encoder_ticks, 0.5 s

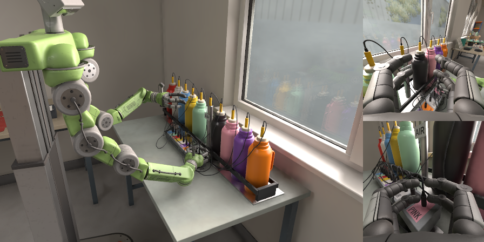R joints -13 9 25 32 128 -57 -17, 622 103 85, 55 83 -1, 83 -55 -2, 8, tips 18 -14 129, 18 10 128, -18 14 128, -18 -14 128. L joints 38 -23 58 72 114 -93 45, 561 262 313, 77 -63 -1, -63 -77 0, 46, tips 19 31 147, 18 -31 147, -18 -31 147, -18 31 146. Torso joints 687. Base. Camera 234 -1089 791, 22 89 -39, 97 -24 -1
1903,2147,2332,2412,3503,1404,1857,8,18,-14,129,18,10,128,-18,14,128,-18,-14,128,2480,1786,2705,2871,3342,988,2563,46,19,31,147,18,-31,147,-18,-31,147,-18,31,146,687,0,0,2048

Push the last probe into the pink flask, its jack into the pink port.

1903,2146,2333,2413,3502,1404,1857,47,18,-32,132,18,32,131,-18,31,130,-18,-32,131,2479,1786,2705,2871,3342,988,2562,47,19,30,147,18,-31,147,-18,-31,147,-18,31,146,687,0,0,2048
